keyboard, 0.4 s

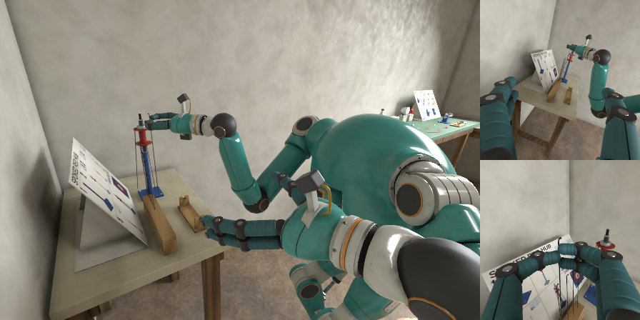R -267 159 695, -96 2 28, 28 0 96, 0, tips 0 -8 129, 12 5 130, -12 5 131. L 17 195 320, -68 11 72, 70 -21 69, 126, tips 0 75 145, 12 -74 147, -12 -74 147. Base. Camera 525, 1 37 93, 100 -2 0

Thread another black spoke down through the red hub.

R> a30 r66 w61 k1 q6 l2
